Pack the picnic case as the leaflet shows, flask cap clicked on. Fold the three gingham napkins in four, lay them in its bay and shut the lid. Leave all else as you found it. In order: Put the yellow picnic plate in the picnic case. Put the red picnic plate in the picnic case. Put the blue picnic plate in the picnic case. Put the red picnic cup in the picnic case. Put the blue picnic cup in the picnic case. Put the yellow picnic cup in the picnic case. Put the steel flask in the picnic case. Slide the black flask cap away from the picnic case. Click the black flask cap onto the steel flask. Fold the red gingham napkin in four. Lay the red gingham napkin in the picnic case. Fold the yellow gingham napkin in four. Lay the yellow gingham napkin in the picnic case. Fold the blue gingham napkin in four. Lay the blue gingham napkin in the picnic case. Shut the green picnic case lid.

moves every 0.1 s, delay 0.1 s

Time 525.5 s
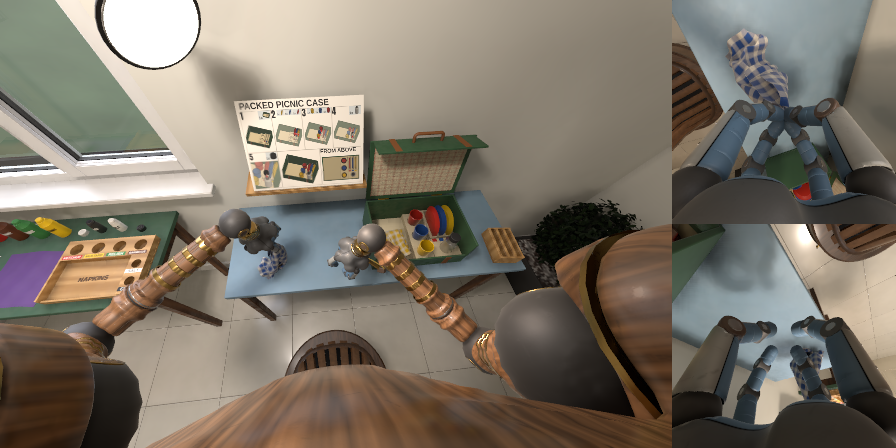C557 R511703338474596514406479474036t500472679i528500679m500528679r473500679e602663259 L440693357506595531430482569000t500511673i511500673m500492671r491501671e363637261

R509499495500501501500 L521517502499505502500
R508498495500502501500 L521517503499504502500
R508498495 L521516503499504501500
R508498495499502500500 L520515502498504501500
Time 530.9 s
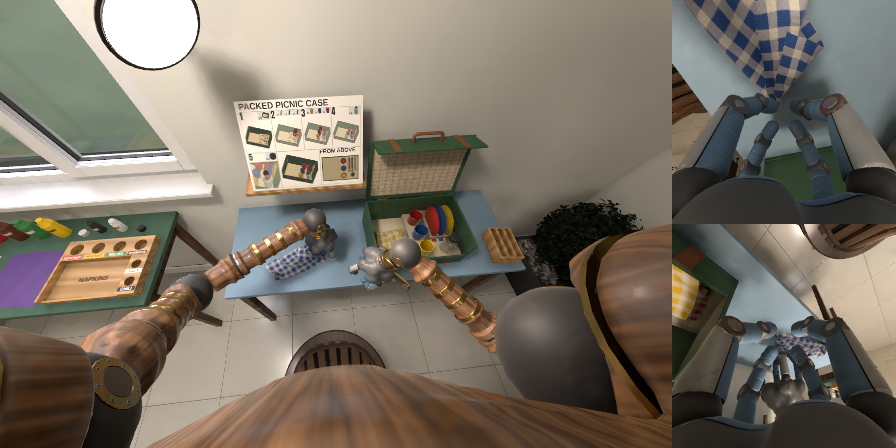C557 R529700328471594517405473487036t500472679i528500679m500528679r473500679e622652244 L490727365508599510436498576031t500525679i525500679m500475679r475500679e404650293

L488491505499485499500
L486492505500483499500
L485492505500482499500
L486492505499483499500
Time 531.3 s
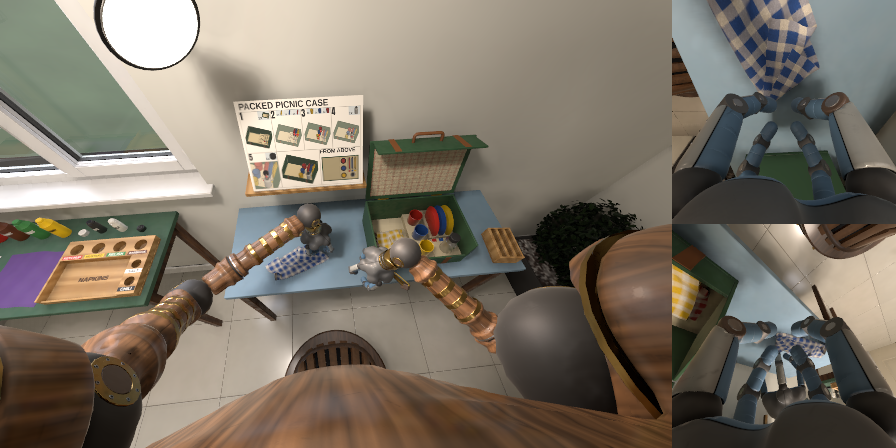C557 R529700328471594517405473487036t500472679i528500679m500528679r473500679e622652244 L484722368507599511418500557036t500528679i527500679m500472679r472500679e403651289

L486492505499483499500
L486492506499483499500
L486492505499483499500
L487492505500483499500
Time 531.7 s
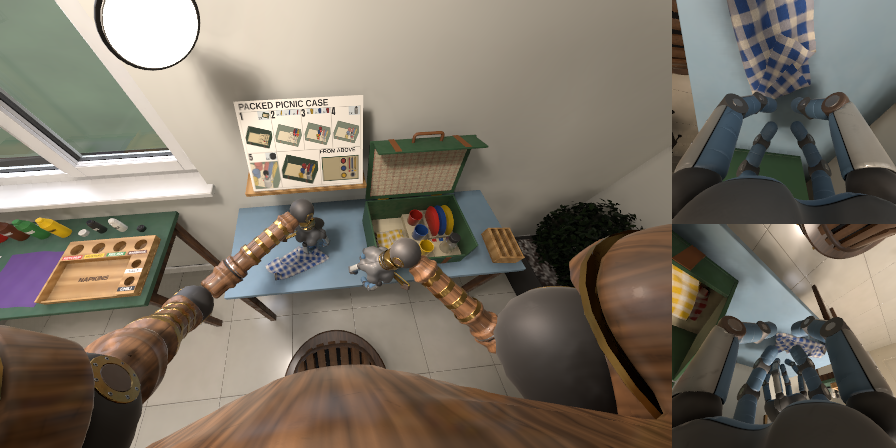C557 R529700328471594517405473487036t500472679i528500679m500528679r473500679e622652244 L478719371507599510406503533036t500528679i528500679m500472679r472500679e404654286

L487493505500483499500
L489496503499483499500
L491499502499483499500
L492501501499483500500
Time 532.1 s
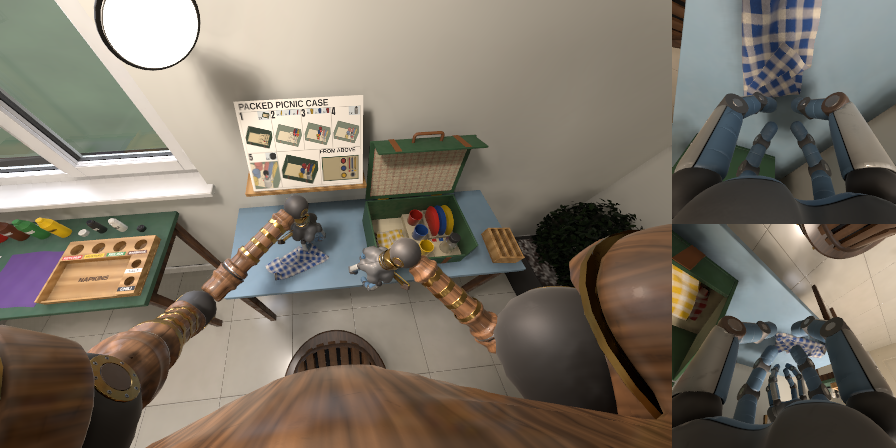C557 R529700328471594517405473487036t500472679i528500679m500528679r473500679e622652244 L474717373506599511401505510036t500528679i528500679m500472679r472500679e406656283

L492501501499482500500
L493501501500483500500
L494501501500486500500
L495500500500488499500
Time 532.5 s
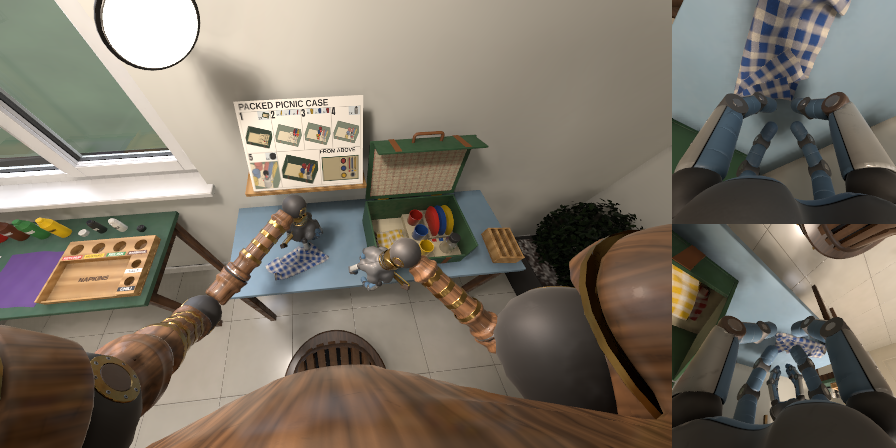C557 R529700328471594517405473487036t500472679i528500679m500528679r473500679e622652244 L470717374504599511402505483036t500528679i528500679m500472679r472500679e409658280

L495500500500490499500
L496500500500492500500
L497500500500494500500
L498500499500497500500
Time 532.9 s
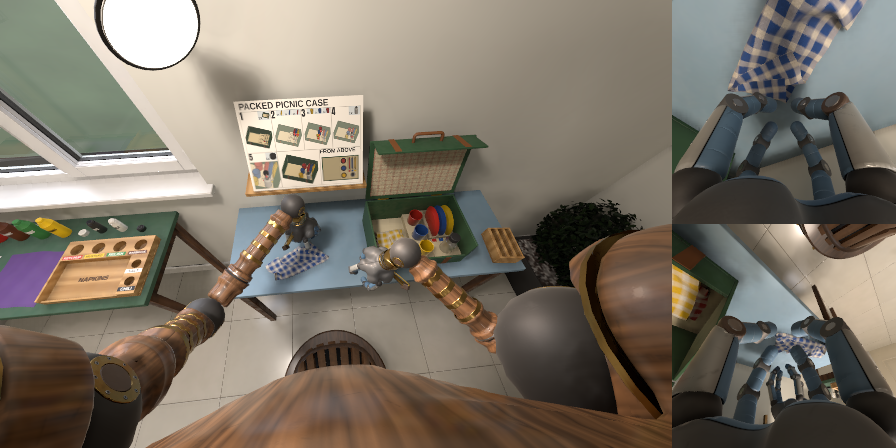C557 R529700328471594517405473487036t500472679i528500679m500528679r473500679e622652244 L468718374503599511406506468036t500528679i528500679m500472679r472500679e411659279

L499500499500499500500
hold
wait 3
L499499499500499500500t500499500i499500500m500502500r502500500
L499500498500497500500
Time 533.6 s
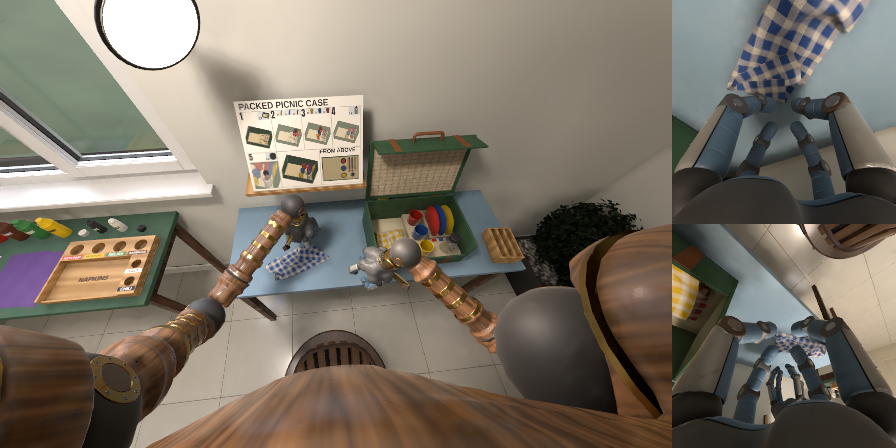C557 R529700328471594517405473487036t500472679i528500679m500528679r473500679e622652244 L468718375502599511407506465036t500528679i528500679m500472679r472500679e412659279

L499502497499494500500
L498502497499493500500
L498502497500491499500
L498503497500490499500
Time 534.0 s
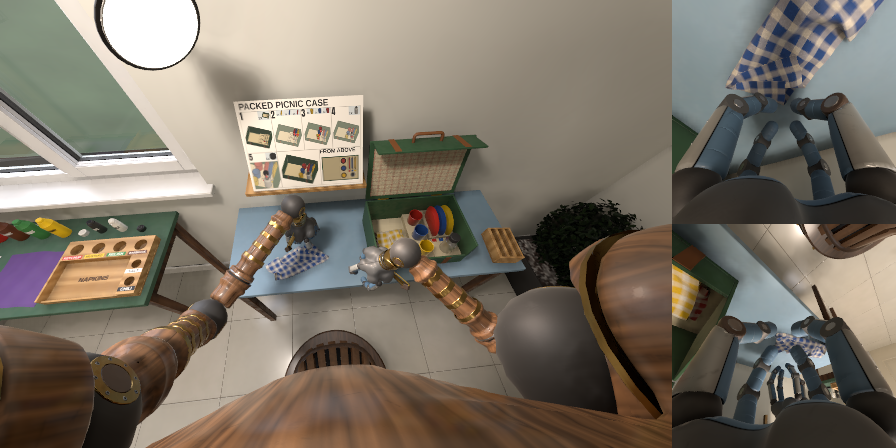C557 R529700328471594517405473487036t500472679i528500679m500528679r473500679e622652244 L467719374502599510410506456033t500527679i527500679m500474679r474500679e413660278

L498505496499488500500
L498505496499486500500
L498505496499486499500
L498505496499486499500
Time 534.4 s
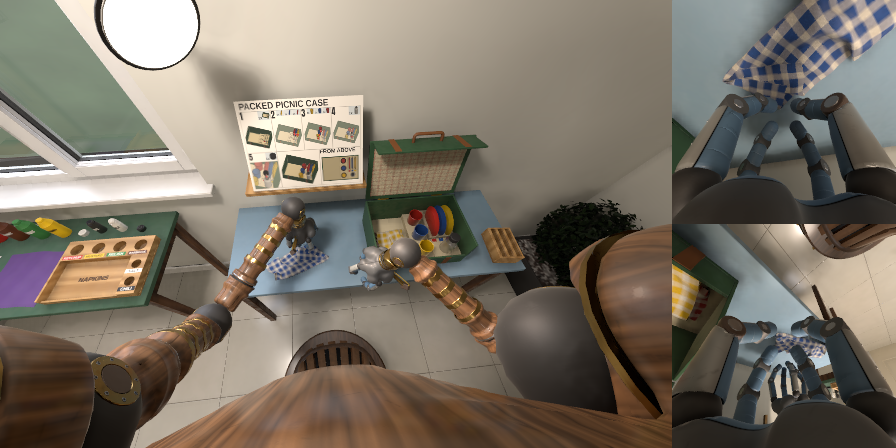C557 R529700328471594517405473487036t500472679i528500679m500528679r473500679e622652244 L467721373501600509421506439033t500527679i527500679m500474679r474500679e416662276

L497505496499485500500
L497505495499485500500
L497505496499486499500
L498505496499486499500
